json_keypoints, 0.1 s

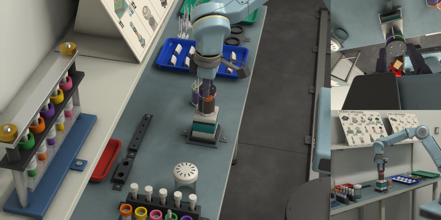R 485 314 172, 0 0 -100, 0 -100 0, 42. Camera 310 1399 1001, 19 -75 -63, -97 -25 0
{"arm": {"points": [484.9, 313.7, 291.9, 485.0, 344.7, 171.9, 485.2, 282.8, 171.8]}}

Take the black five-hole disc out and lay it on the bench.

{"arm": {"points": [484.7, 314.7, 308.9, 484.8, 341.0, 188.9, 485.0, 288.5, 188.9]}}
